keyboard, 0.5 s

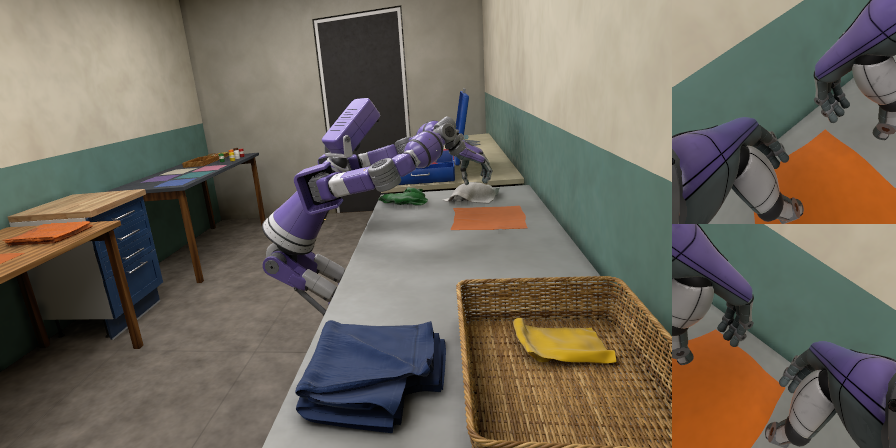R 486 416 1789, 5 100 7, 100 -4 -7, 49, tips 15 15 124, 21 79 125, 4 79 125, -13 79 121. L 513 414 1908, 1 100 -8, -92 4 38, 50, tips 15 -15 125, 21 -79 126, 4 -80 126, -13 -80 121. Base. Camera 608, -3 28 96, 99 12 0

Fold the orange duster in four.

B 0 8 0.0
